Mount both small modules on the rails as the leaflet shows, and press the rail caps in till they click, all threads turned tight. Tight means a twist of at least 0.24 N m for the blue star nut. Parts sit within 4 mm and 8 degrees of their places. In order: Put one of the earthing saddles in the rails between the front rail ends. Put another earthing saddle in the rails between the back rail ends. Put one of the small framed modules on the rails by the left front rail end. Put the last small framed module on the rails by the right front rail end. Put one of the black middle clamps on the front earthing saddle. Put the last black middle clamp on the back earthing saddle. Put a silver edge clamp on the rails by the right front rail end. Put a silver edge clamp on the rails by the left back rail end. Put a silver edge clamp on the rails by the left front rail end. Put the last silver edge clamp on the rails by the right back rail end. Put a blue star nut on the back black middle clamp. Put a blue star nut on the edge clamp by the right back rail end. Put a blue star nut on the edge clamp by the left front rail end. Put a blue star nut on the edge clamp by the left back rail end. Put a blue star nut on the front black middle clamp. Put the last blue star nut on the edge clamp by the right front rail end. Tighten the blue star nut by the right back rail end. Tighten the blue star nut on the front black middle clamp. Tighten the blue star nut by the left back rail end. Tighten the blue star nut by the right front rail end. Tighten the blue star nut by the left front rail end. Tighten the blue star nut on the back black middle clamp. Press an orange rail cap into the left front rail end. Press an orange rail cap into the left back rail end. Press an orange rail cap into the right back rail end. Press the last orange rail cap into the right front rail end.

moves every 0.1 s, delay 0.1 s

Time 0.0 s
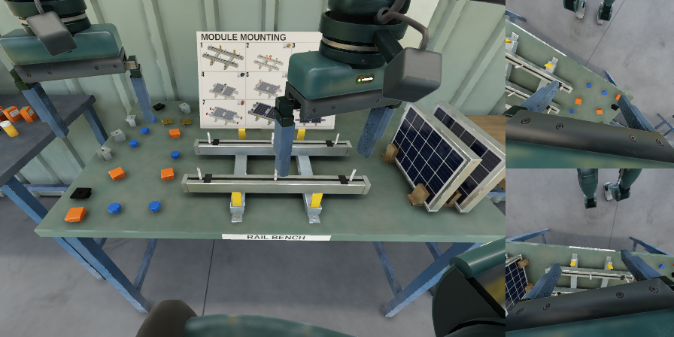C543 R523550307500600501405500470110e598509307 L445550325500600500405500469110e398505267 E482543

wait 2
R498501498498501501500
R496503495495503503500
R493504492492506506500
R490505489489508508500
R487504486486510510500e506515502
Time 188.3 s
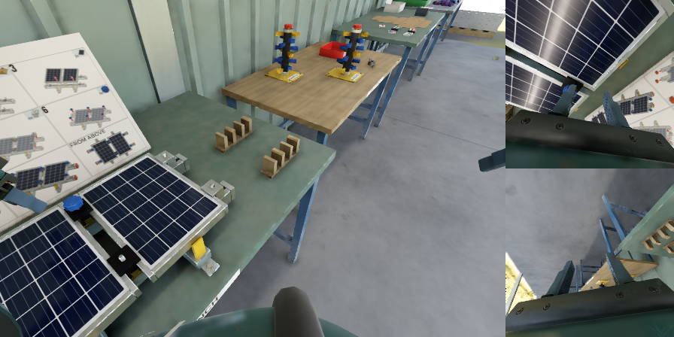C543 R602563319507585552401500513060e635545232 L392588317507596529405498530050e373569236 E508543

L439508468497518514500e507505472
L438509469496520516500e506501474
L438510469496522517500e506499475
L438510469495524518500
L438511469493524519500
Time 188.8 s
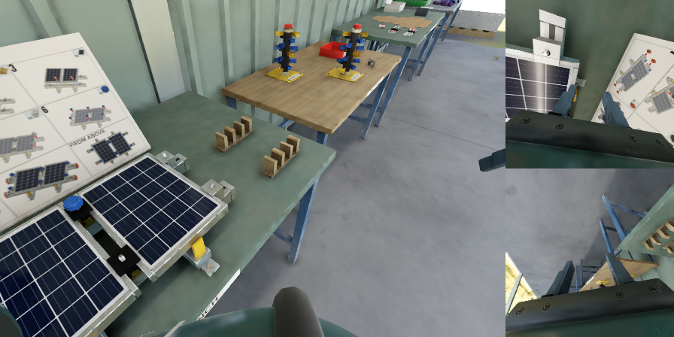C543 R602563319507585552401500513060e635545232 L360592301492597525422479559050e377572222 E508543

L437511470492525519500
L437512470491525519500e506503489
L438512470489525519500e507511496
L439513470488525518500e507513500
L439513470488524517500e504508501
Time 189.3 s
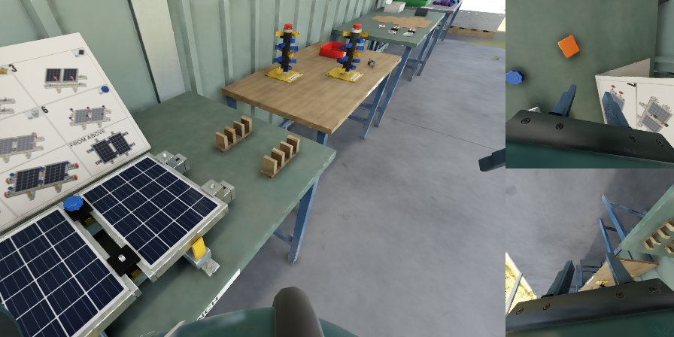C543 R602563319507585552401500513060e635545232 L328598286471594519464471588050e380573214 E508543

L438514470488522516500e502505502
L438515471487521515500e497497502
L439515472487519514500
L441516472488516513500
L445516474490514511500
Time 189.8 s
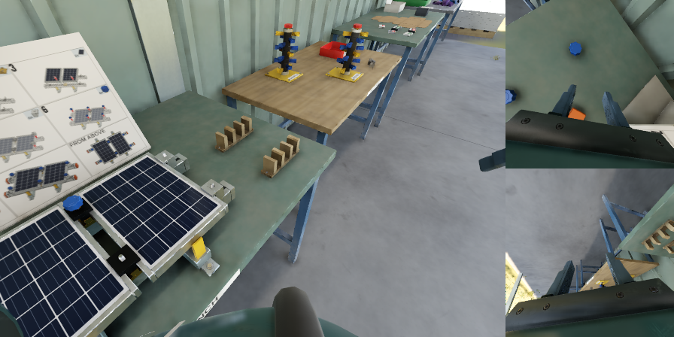C543 R602563319507585552401500513060e635545232 L297605270453587514506487599050e379573215 E508543

L457516480493509508500
L470513488496505505500
L485507495
L494502499
hold
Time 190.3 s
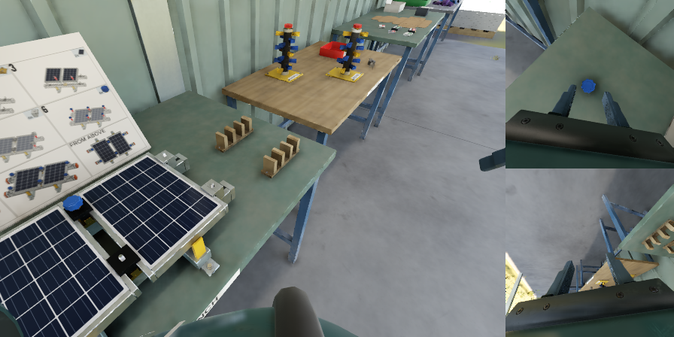C543 R602563319507585552401500513060e635545232 L278612262446583512521499598050e375569221 E508543

hold
L494511501
L489522501499500501500
L488527502
L491523502
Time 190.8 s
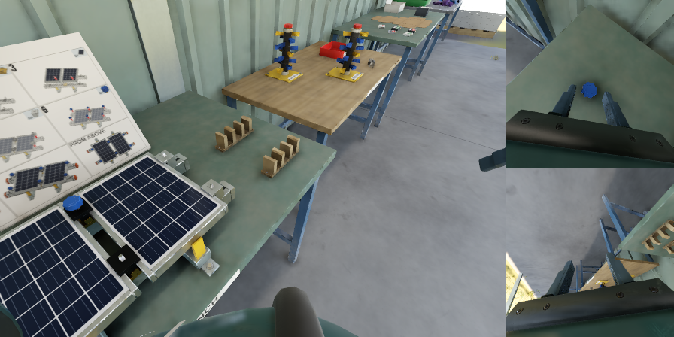C543 R602563319507585552401500513060e635545232 L275618262445583512521500598050e374569225 E508543

L495514501
L498507500
hold
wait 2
L500500500500500500460
L500500500500500500460
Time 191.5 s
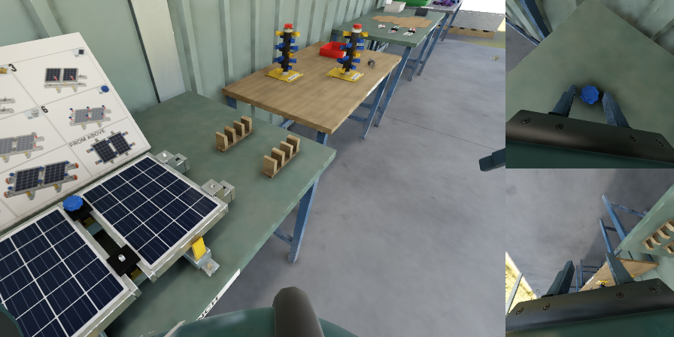C543 R602563319507585552401500513060e635545232 L273624262445582512521500598050e373570230 E508543

L500500500500500500460
L500500500500500500460
hold
hold
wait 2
L507490505
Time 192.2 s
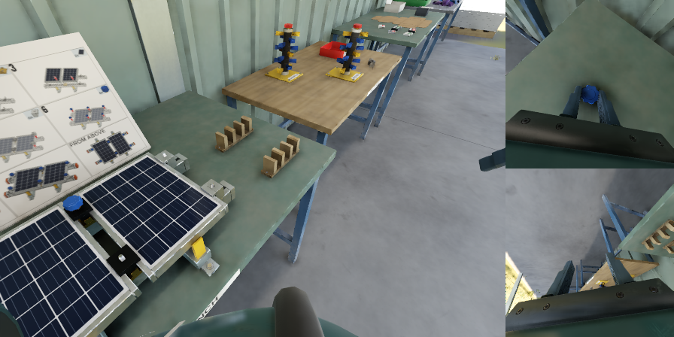C543 R602563319507585552401500513060e635545232 L273624262445582512521500598030e374570230 E508543

L516480513
L528474524
L538475532
L545478538500503499500
L548482539499506498500
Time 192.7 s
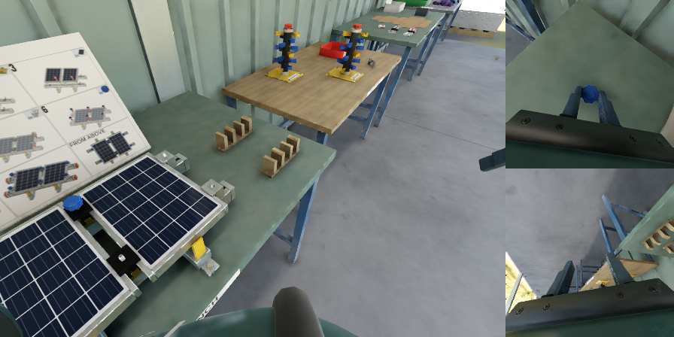C543 R602563319507585552401500513060e635545232 L284614271444582512521501598030e376571222 E508543

L551485540499508497500
L552486540498510497500
L552488539498511496500
L553489539498512496500
L554490539499514496500
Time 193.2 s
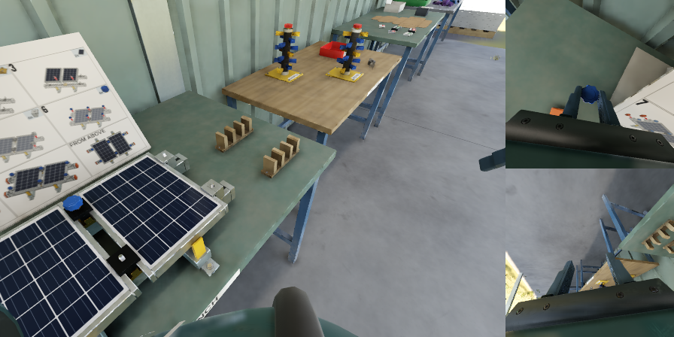C543 R602563319507585552401500513060e635545232 L310606291449585517535502594030e377572219 E508543

L555491539499515496500
L555491538499515497500
L556492538499515497500
L556492538499516497500
L556492537500516498500
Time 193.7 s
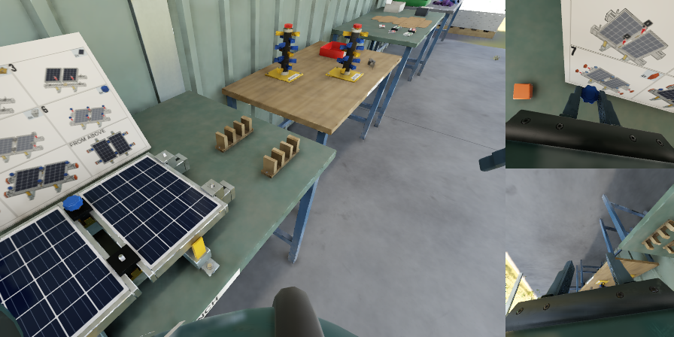C543 R602563319507585552401500513060e635545232 L338601311459587527558502582030e375570224 E508543

L556492536501517498500
L556492535501517498500
L557493535501517499500
L557493535502516499500
L557493534502516499500
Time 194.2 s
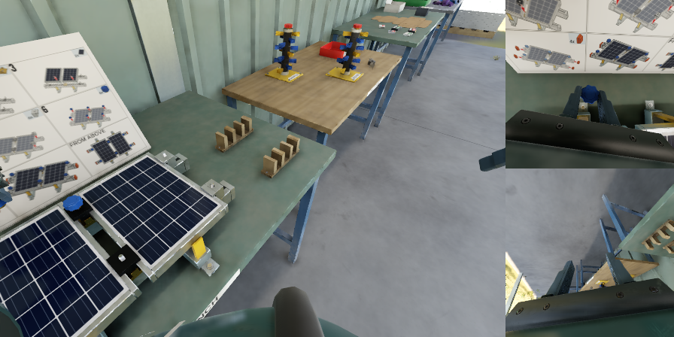C543 R602563319507585552401500513060e635545232 L368597329471588537579500561030e370563236 E508543

L557493534502516500500
L558494533503515500500
L558494533503515500500
L557495533503514500500
L558495533503513501500e519444553
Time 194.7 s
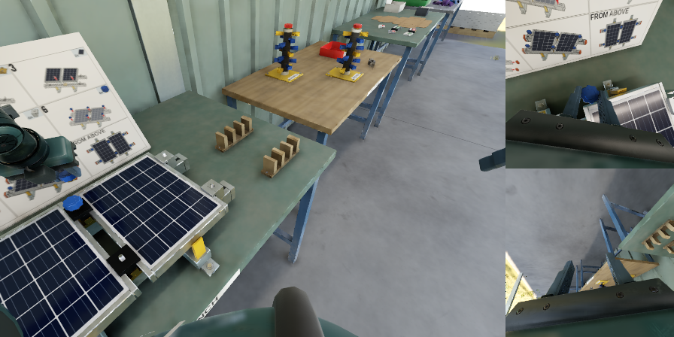C543 R602563319507585552401500513060e635545232 L398594347482586547593499537030e368542257 E508543

L558496532504513501500
L560497532504512501500
L558498532504510501500e540466551
L555499529503508500500e543472546
L543502522502505500500
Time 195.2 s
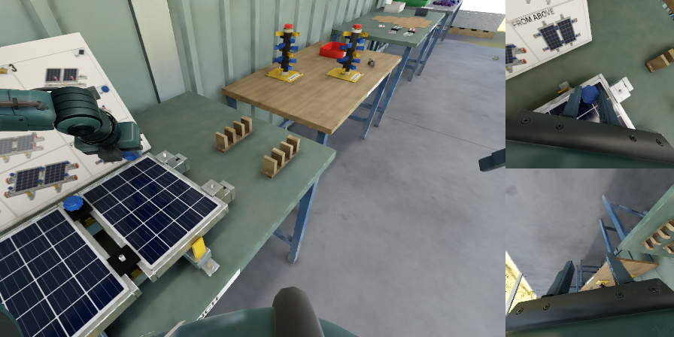C543 R602563319507585552401500513060e635545232 L428593363491583554599500517030e383519285 E508543

L530503515501503500500
L515502508
hold
hold
hold
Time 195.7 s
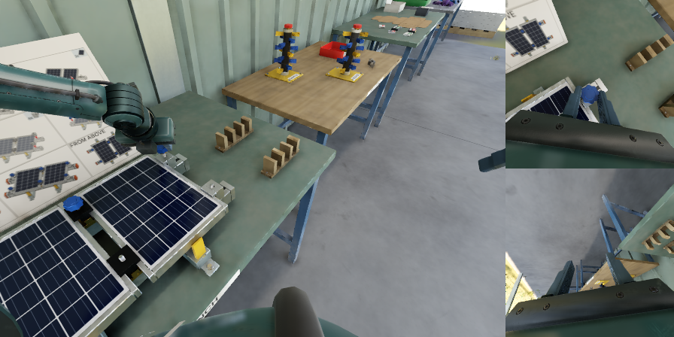C543 R602563319507585552401500513060e635545231 L442594369493583556599500512030e395514295 E508543

L500503501
L501506501
L500507501
L500505501
L500505500
